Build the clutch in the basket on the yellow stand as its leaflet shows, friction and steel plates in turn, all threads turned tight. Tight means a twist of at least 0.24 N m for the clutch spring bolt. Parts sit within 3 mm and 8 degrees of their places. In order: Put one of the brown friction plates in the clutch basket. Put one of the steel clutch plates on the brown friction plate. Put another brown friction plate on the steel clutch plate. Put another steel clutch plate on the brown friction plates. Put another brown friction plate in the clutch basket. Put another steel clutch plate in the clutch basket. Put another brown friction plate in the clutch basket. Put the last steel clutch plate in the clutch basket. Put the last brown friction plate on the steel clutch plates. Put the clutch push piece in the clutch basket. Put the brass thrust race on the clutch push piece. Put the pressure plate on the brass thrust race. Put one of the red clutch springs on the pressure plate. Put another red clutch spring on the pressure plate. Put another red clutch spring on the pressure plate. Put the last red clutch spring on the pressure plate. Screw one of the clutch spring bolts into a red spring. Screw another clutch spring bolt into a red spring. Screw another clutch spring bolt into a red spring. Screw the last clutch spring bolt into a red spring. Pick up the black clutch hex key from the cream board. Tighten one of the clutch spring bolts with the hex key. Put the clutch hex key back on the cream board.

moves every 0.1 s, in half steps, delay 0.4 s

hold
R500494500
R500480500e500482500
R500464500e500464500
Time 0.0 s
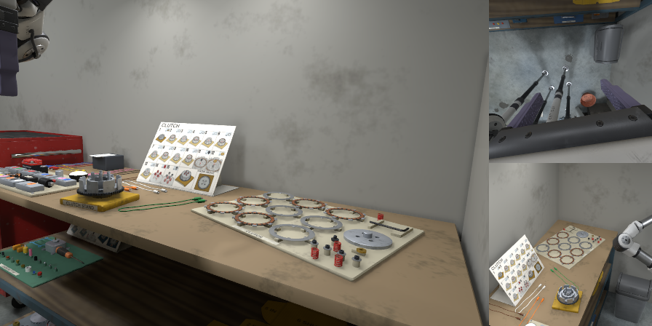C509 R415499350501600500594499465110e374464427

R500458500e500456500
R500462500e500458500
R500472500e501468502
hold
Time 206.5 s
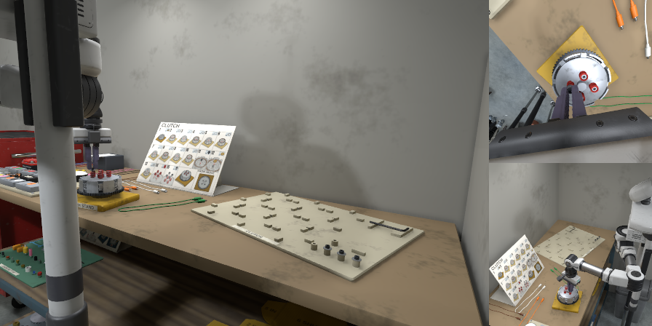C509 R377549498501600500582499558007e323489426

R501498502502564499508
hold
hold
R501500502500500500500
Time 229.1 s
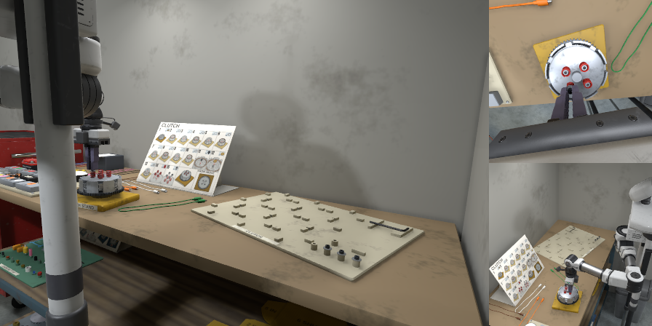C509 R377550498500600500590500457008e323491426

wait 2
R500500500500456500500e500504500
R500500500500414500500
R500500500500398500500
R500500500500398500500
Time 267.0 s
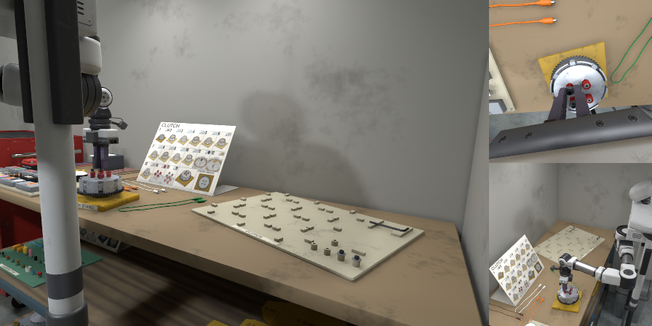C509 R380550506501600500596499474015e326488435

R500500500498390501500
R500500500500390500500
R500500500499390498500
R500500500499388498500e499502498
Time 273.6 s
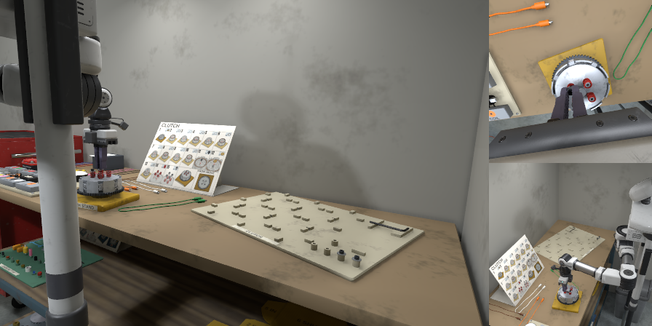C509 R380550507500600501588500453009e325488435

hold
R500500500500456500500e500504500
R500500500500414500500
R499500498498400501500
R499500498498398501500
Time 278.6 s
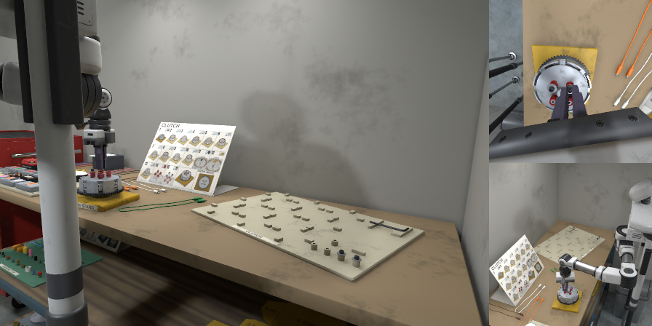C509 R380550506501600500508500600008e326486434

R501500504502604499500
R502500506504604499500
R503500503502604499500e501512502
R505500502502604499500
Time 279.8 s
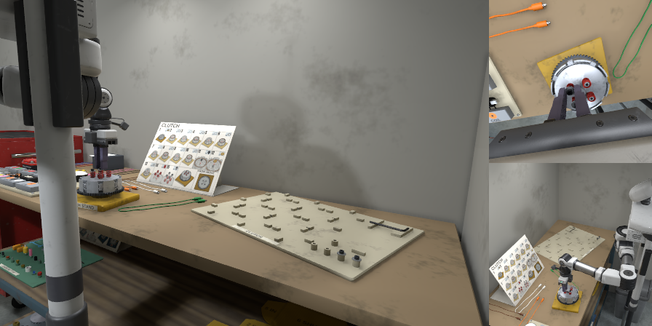C509 R380550506500600500588500452016e326489435

R500482500
R506466498500498500500
R536466494500484500500
R571474490500472500500
R591486487500466500500
R596496483500462500500
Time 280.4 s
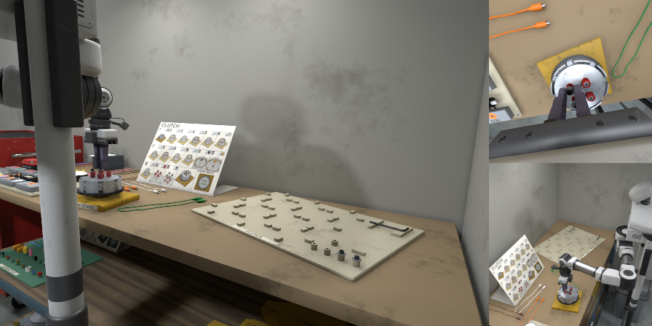C509 R380550506501600500588499452016e326488435

R594500479500462500500
R596500477500462500500
R595500475500462500500
R594500473500462500500
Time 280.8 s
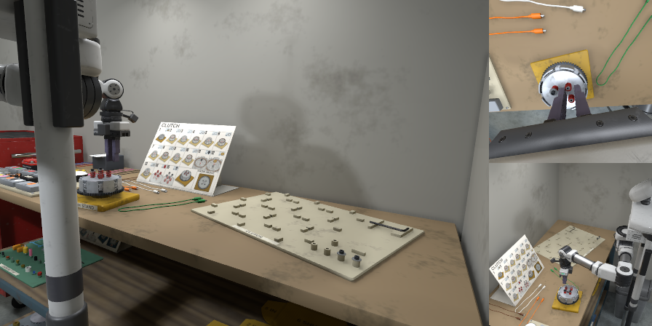C509 R393543505501600500595500469016e329484441

R595500468500462500500e549494566
R594500467500462500500
R592500465499462498500
R591500464499462498500
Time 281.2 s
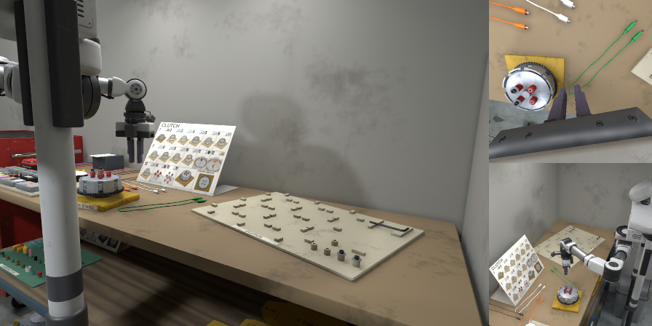C509 R414543500500600501600500497016e336481455

R590500462500462500500
R590500460500464500500
R588500456500464500500
R586500455500462500500
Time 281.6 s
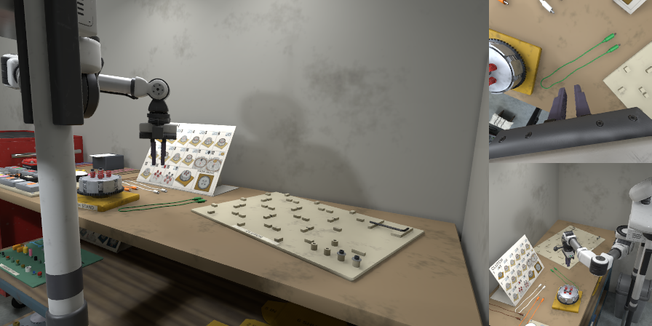C509 R435543493500600501597500525016e348479469

R586500455499462498500
R585500453499462498500
R584500449500462500500
R583500447500462500500
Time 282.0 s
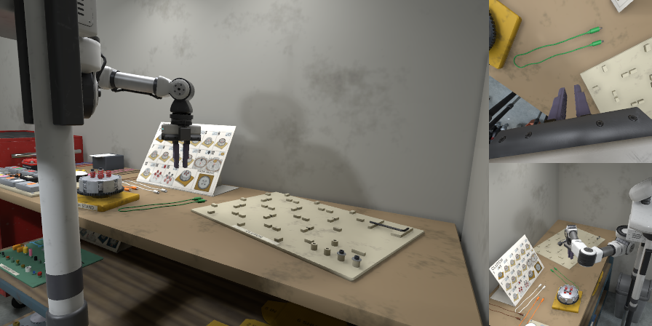C509 R455543484499600500587500550016e365475481

R583500447502462499500
R582500445502462499500
R579500442499462498500
R579500442499462498500
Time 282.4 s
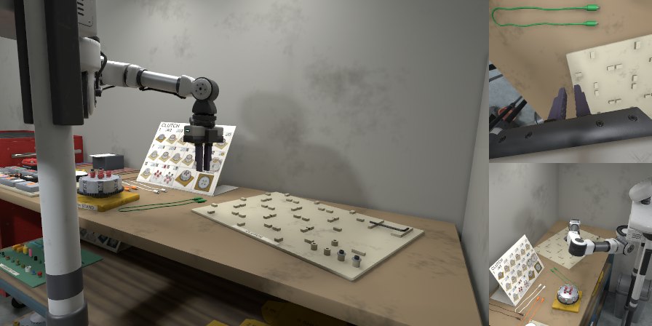C509 R473543474499600500569500572016e386472490

R579500440500462500500
R578500438500464500500
R576500439501464497500
R575500437501462497500
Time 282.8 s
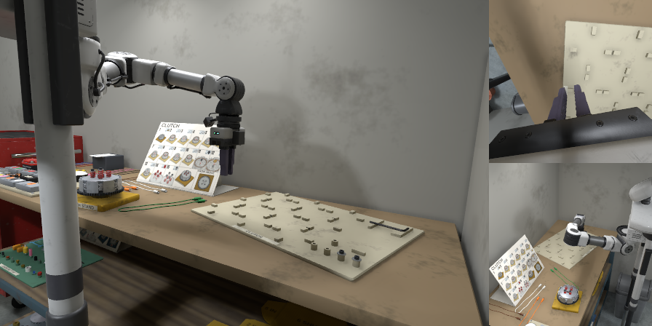C509 R491543462500600500546500589016e408470493

R575498435500462500500
R575498435500462500500
R574500433501462497500
R571500432501464497500
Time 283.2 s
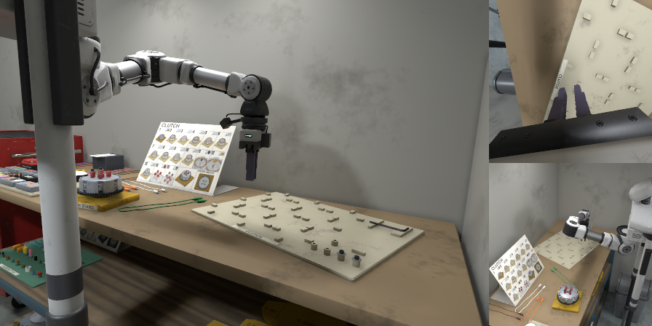C509 R509543449500600500519500598016e431468490

R571500432499464498500
R571502432499462498500
R569506431499462498500
R567514432500464500500
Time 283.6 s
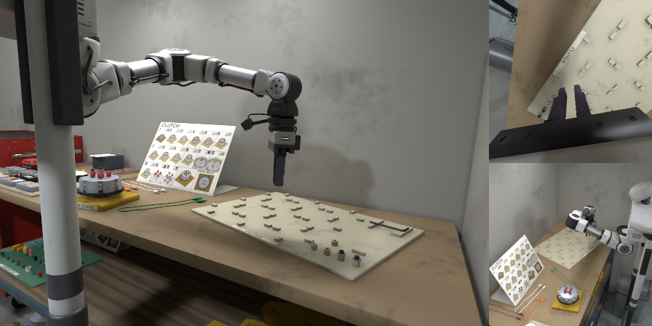C509 R523543436499600500494500600016e451468482

R564530435502464499500
R558546441501464497500
R545562454499464498500
R531570468499468498500
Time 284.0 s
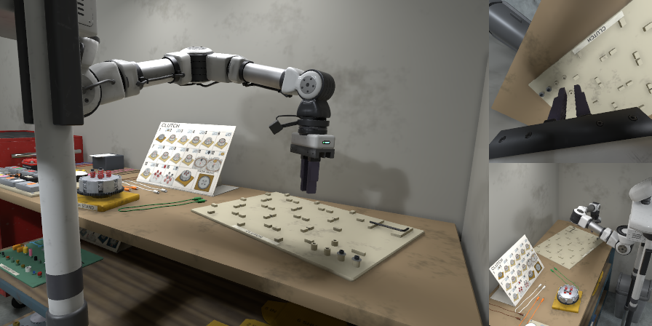C509 R540544420500600500463500593016e468469471

R516564484501478497500
R504548494501488497500
R502524499
R500508500500500500500
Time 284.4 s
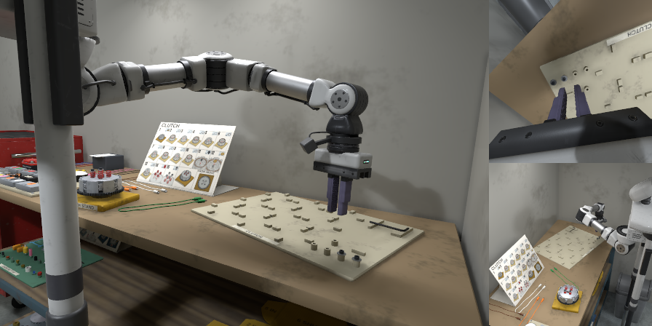C509 R553553407500600500439500579016e482475459

hold
hold
hold
R500514500498500501500
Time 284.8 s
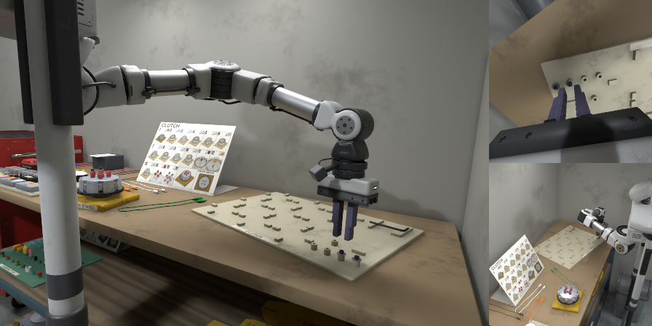C509 R555563405500600500431500572016e485480456

R500528500
R500532500
R500526500499500498500
R500520500
R500516500
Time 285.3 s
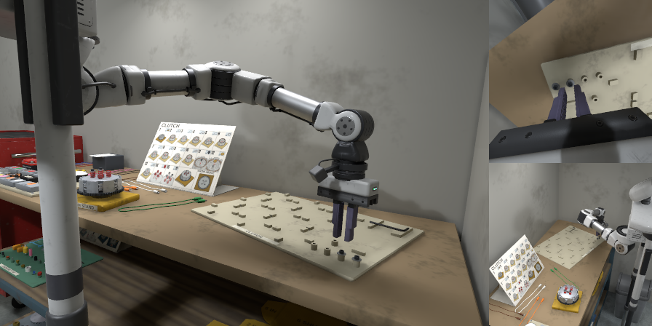C509 R555565405500600500431500572016e485481456

hold
hold
R500500500500500500484
hold
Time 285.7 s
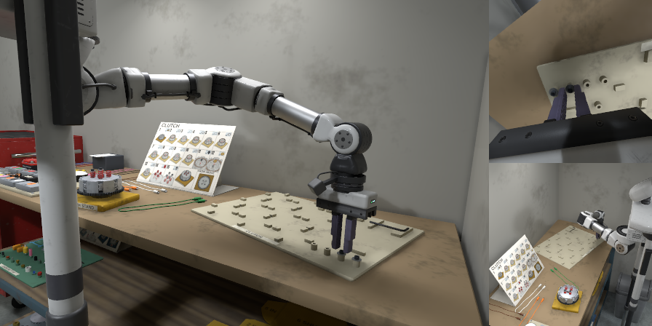C509 R555570405501600499431501572016e486484456

hold
hold
hold
hold
hold
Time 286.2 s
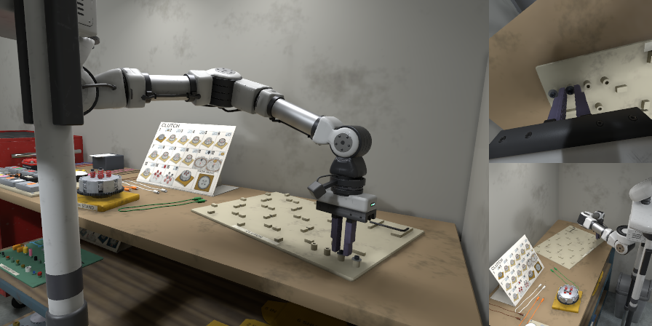C509 R555572405501600499431501572016e486485456

hold
R500492500
R500482500
R500474500
R498468501500498500500
R495448504500488500500
R488428508500476500500
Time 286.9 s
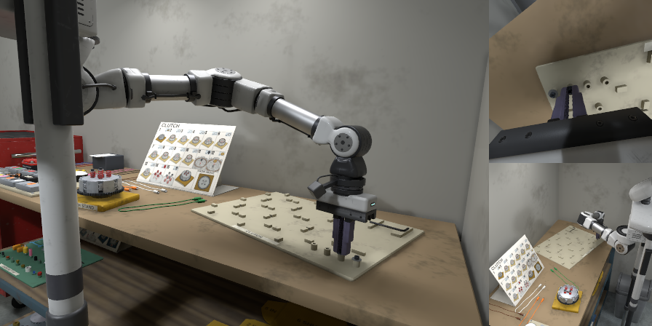C509 R555571405501600499431501572008e486485456

R474418516500466500500
R460418525498464501500
R445428536499464503500
R434442542501462502500
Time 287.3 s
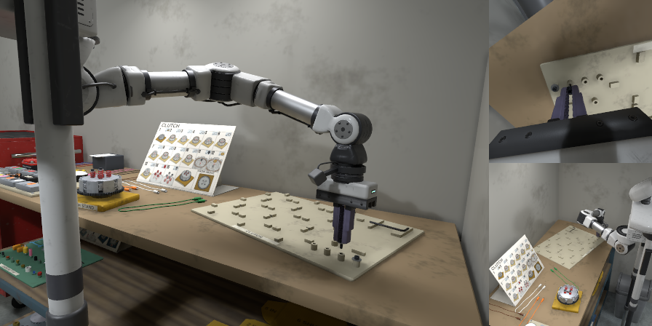C509 R555563405501600499428501570008e484480457

R426460549501462502500e433480558
R422474555501462502500e426500567
R422488562498462501500e422516568
R423496563498464501500e418512561
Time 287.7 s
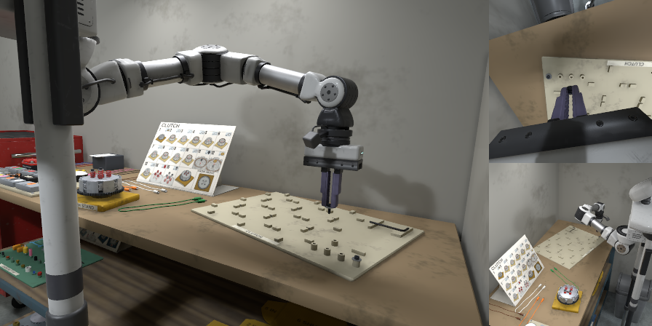C509 R546546410501600499413501549008e475468463

R423500565501464502500e416498549
R424502567501462502500
R426500567501462502500e407504542
R426500567501464502500e406520540
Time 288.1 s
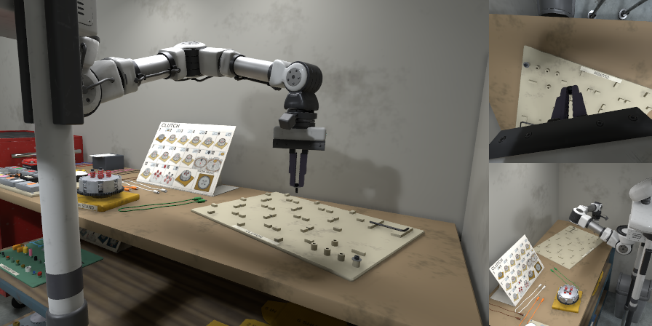C509 R532540420501600500403501525008e459466477

R427502568500464500500e403512530
R427500568500462500500e399500521
R426498567501462502500e398492513
R426500567501464502500
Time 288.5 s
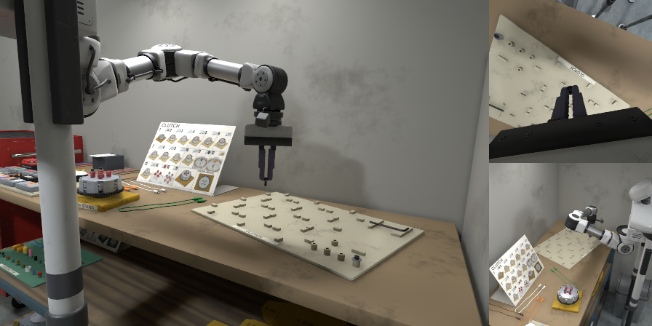C509 R513540436501600500400501494008e440465487

R426502567501464502500
R424500567500462500500
R423500565500462500500
R423500563500464500500
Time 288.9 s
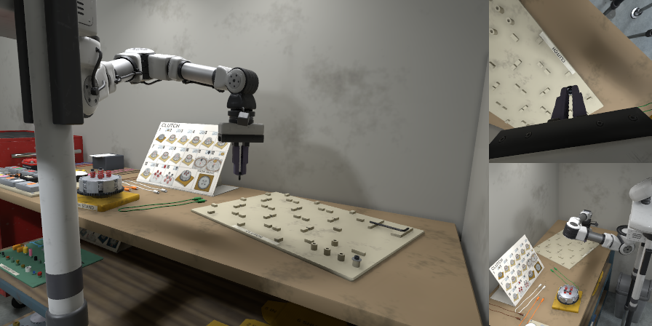C509 R497540451501600500406501466008e417466492

R422500562501464502500
R420500562501462502500e408500469
R419500558499462503500e410504466
R418500555500464500500
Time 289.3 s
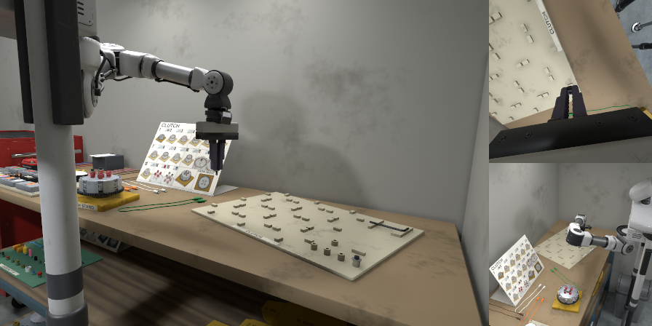C509 R480540465501600500419501441008e395465490

R414500552500464500500
R413500548501462502500
R409500543501462502500
R408500539500464500500
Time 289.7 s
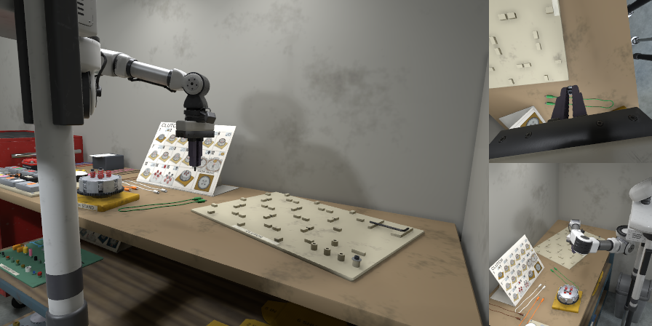C509 R463540478500600500439500421008e374465483

R406500535500464500500e434504439
R406500529501462502500e440504438
R404500523501462502500
R401500520500462500500
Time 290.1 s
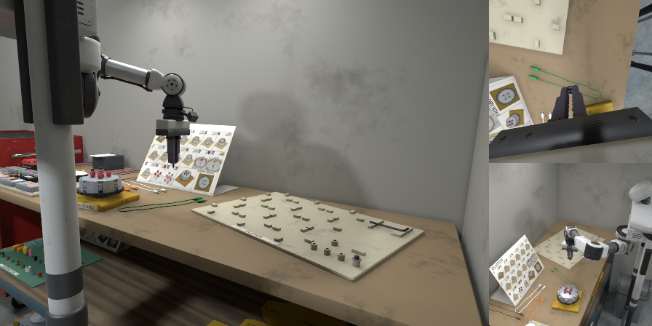C509 R443540489500600500463500407008e357463471

R398500513500464500500
R396500507499464503500
R397500503499464503500
R399502497500464500500
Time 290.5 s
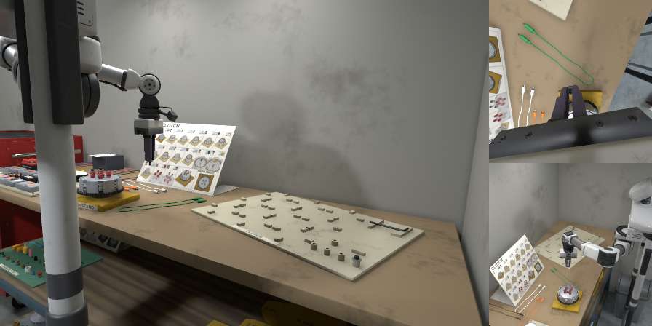C509 R423540495500600501491501400008e343464457

R413506493500466500500e471508430
R433512492500472500500
R463520496501482502500
R485522499501492502500
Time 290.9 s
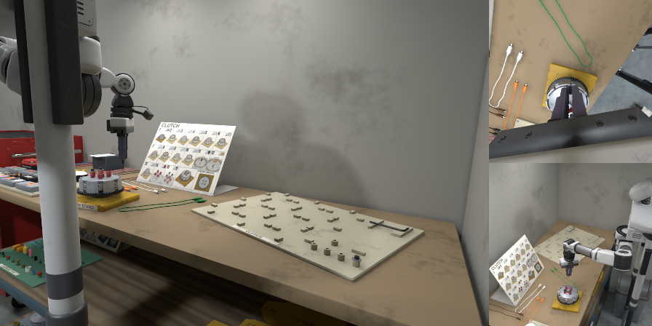C509 R400540497500600500518500402008e333463440

R497514499
hold
hold
hold
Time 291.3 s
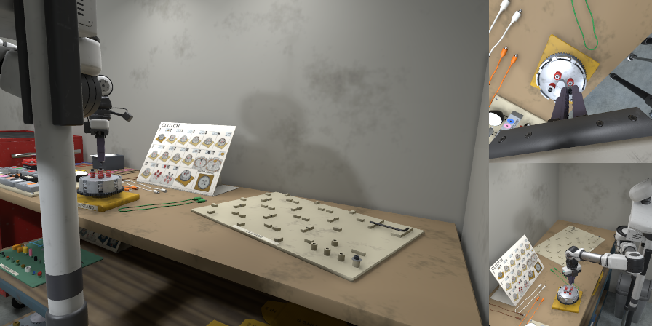C509 R385542495500600500538500408008e328465428

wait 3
R500506500
R500512500499500498500
R500514500
R498512501
R500516500
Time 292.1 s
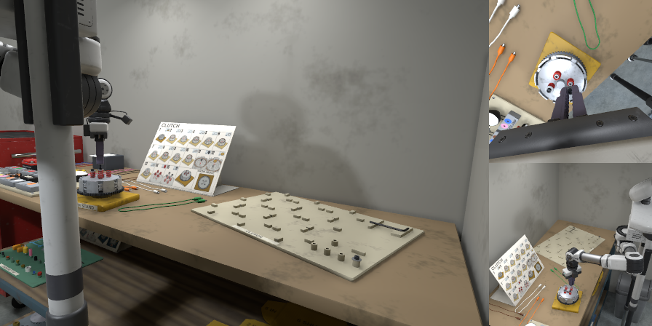C509 R385544495499600500539501408008e328465428

R500520500500506500500
R500514500500544500500
R500506500502586499500
R500502500502604499500
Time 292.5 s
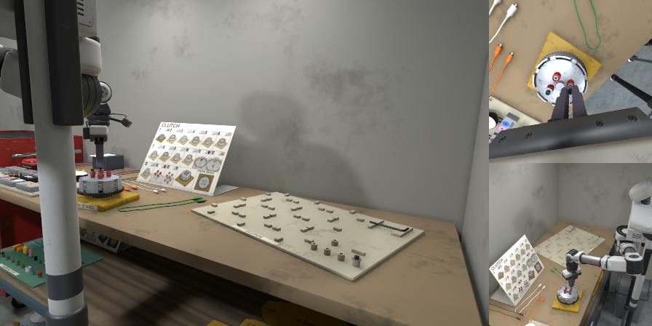C509 R385547495500600500539500408008e328467429

R500502500500608500500
R500502500500608500500
R500502500502608499500e492526496
R500500500501608497500
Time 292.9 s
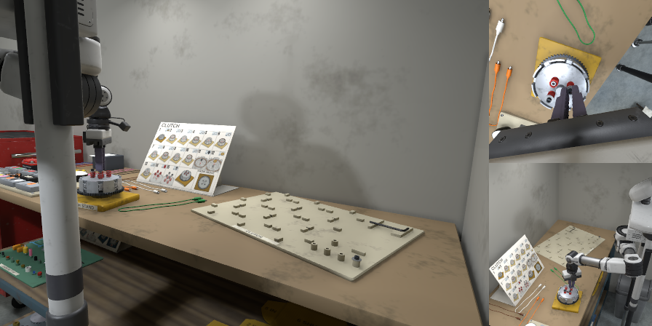C509 R385549495500600500517500402008e327470429

R500500500499608498500
R500500500500608500500
R500500500502608499500
R500500500502608499500
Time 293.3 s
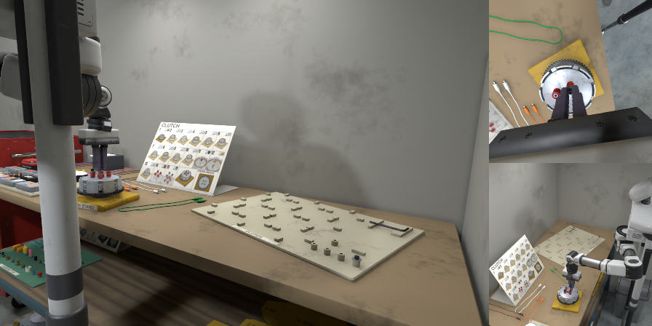C509 R385549495500600501433501426008e326474429

R500500500502608499500
R500500500500608500500e496522499
R500500500500608500500
R500500500499608498500
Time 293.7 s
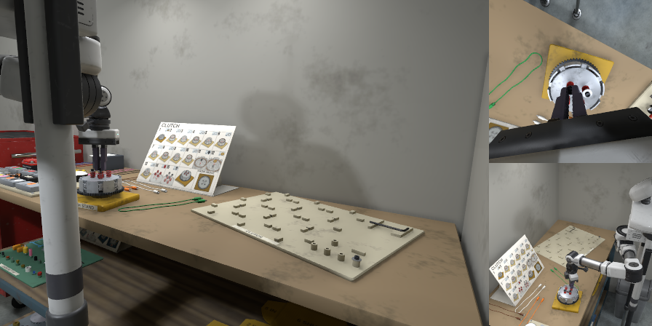C509 R385549495501600500401501487008e325477429

R500500500499608498500
R500500500502608499500
R500500500502608499500
R500500500500608500500
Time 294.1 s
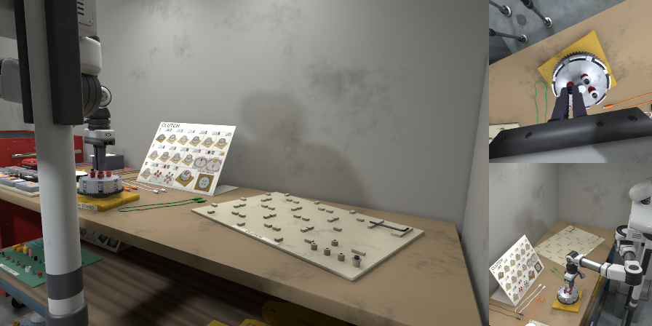C509 R385550495501600500429500570008e324481429

R500500500500608500500
R500500500500610500500
R500500500500610500500
R500500500502608499500
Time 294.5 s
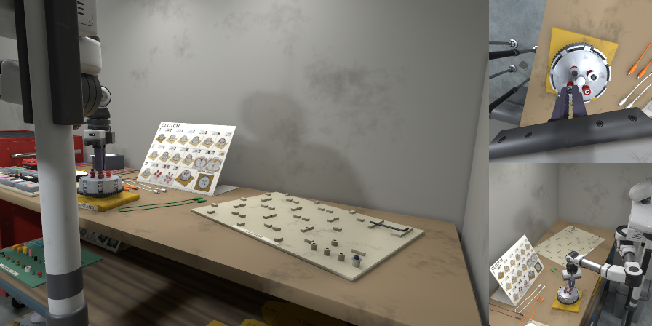C509 R385550495501600500502500600008e324483429

R502500499502608499500e501516502
R503500501500608500500
R500500500499608498500
R500500500499608498500
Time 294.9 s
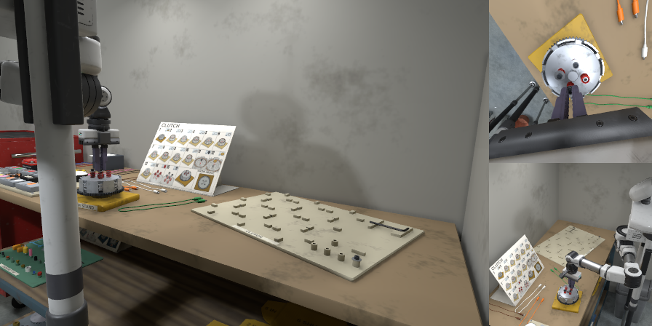C509 R385550495500600500574500567008e324484429

R500500500502602499510
R501500502502564499508
R503500501500522500500
hold
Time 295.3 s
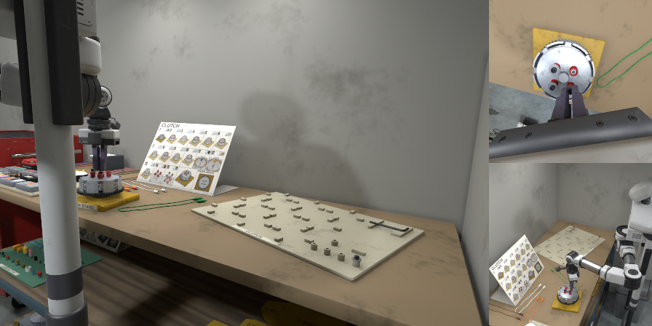C509 R385550495500600500600500503008e324487429

R500500500500500500500
hold
hold
hold
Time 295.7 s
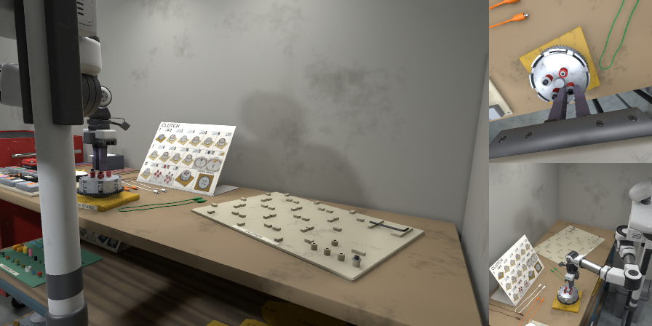C509 R385550495500600500585500447016e324488429

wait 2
R500500500500454500500
R500500500500408500500
R500500500498392501500
R499500498498392501500e500498500
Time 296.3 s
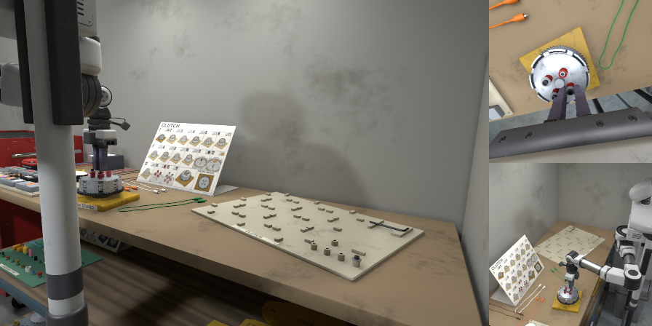C509 R385550495500600500585500447016e324488429

R500500500500390500500
R500500500500390500500
R500500500498390501500
R500500500500390500500
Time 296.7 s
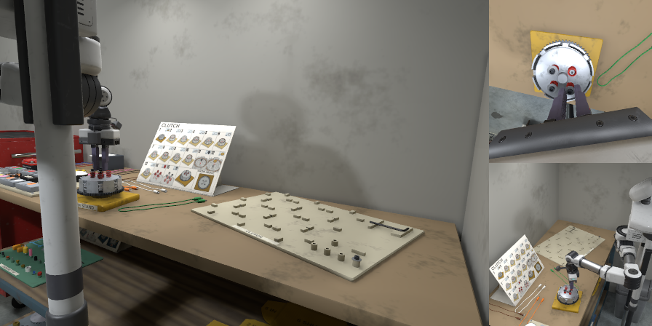C509 R385550495500600500600500508016e324486429

R500500500500390500500
R500500500500390500500
R500500500498390501500
R500500500498390501500e500496500
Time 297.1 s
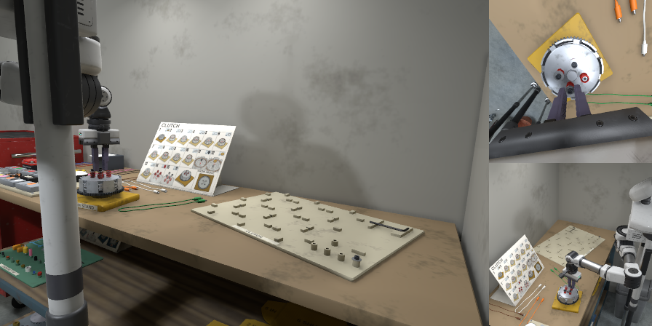C509 R385550495501600500570500572016e324485429

R500500500500390500500
R500500500500390500500
R500500500500390500500
R498500501500390500500
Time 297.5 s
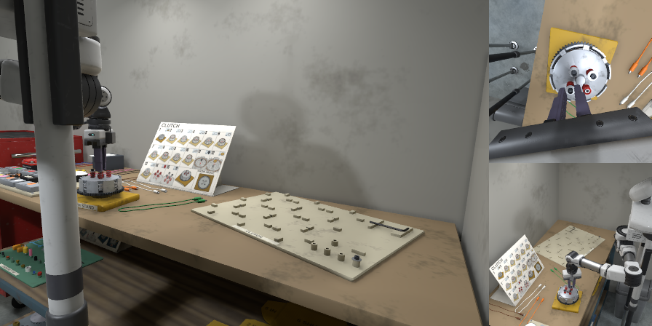C509 R385550495501600500484500599016e324482429

R500500500498390501500
R500500500498390501500
R500500500500390500500e502490499
R500500500500390500500
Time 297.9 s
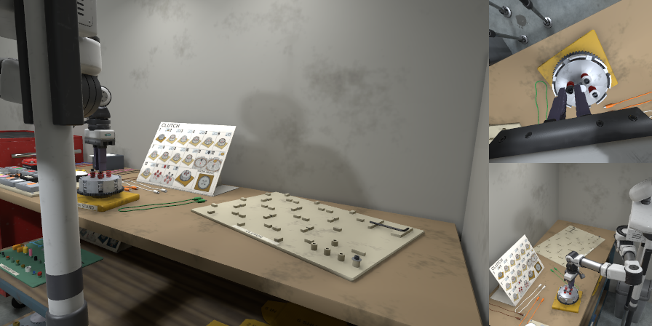C509 R385550495501600501417501556016e325480429

R500500500498392501500
R500500500498392501500
R500500500501390502500
R500498500501390502500
